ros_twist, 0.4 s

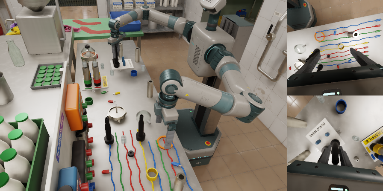R 642 -353 115, 0 0 -100, 71 71 0, 33. L 518 613 258, 0 0 -100, 0 100 0, 128. Base. Camera 717 1108 888, -17 -75 -64, -98 19 4

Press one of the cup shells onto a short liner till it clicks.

right_twist: {linear: {x: 0.000, y: 0.001, z: 0.097}, angular: {x: 0.00, y: 0.00, z: 0.00}}
right_gripper: {position: 0.041}
left_twist: {linear: {x: -0.025, y: 0.064, z: -0.045}, angular: {x: 0.00, y: 0.00, z: 0.36}}
left_gripper: {position: 0.068}
cmd_vel: {linear: {x: 0.000, y: 0.000}, angular: {z: 0.000}}
